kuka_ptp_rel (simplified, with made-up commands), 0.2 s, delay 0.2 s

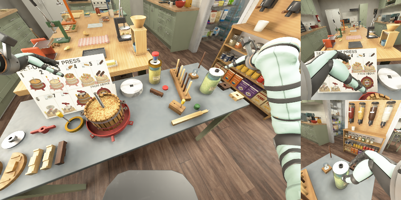R joints 42 53 3 109 67 -115 127, 590 -386 272, 56 32 -77, 50 -86 1, 21, tips 13 16 104, 13 62 106, 6 36 62. L joints 12 95 18 123 93 -75 118, 490 354 319, 41 -49 -76, -76 -64 0, 81, tips 13 10 103, 18 -89 104, 3 -89 105. Torso joints 222. Base. Head 0 42. Camera 154 0 540, 63 0 -77, 0 -100 0

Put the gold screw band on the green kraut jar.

R: PTP_REL {A1 -3.38, A2 3.06, A3 5.04, A4 4.42, A5 9.30, A6 -0.24, A7 -2.37}
L: PTP_REL {A1 0.08, A2 0.04, A3 -0.13, A4 -0.04, A5 -0.02, A6 0.07, A7 -0.02}
